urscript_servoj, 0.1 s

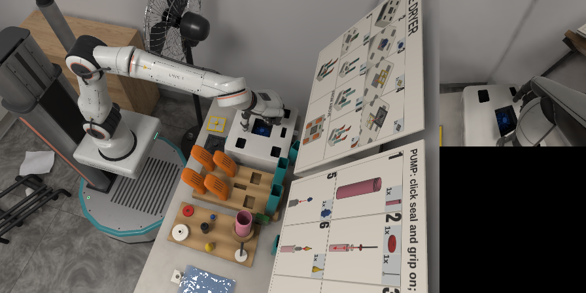R joints -5 11 92 -134 -61 144, 651 151 88, -1 0 -100, 72 70 -1, 68, tips 21 5 177, 22 126 178, 8 62 105, -14 57 94, -31 55 85. Torso joints 280. Base. Camera 731 -470 979, -19 46 -87, 95 30 -4
servoj([-0.0805, 0.1879, 1.6004, -2.3419, -1.0593, 2.5123])
rq_move(127)
set_thumb([0.021, 0.005, 0.177])
set_index([0.022, 0.126, 0.178])
set_middle([0.008, 0.062, 0.105])
set_ring([-0.014, 0.057, 0.094])
set_little([-0.031, 0.055, 0.085])
set_torso([0.280])
set_base([0.000, 0.000, 0.0000])

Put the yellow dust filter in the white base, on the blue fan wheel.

servoj([-0.0829, 0.1554, 1.6351, -2.3385, -1.0620, 2.5056])
rq_move(158)
set_thumb([0.021, 0.016, 0.177])
set_index([0.022, 0.113, 0.176])
set_little([-0.030, 0.055, 0.085])
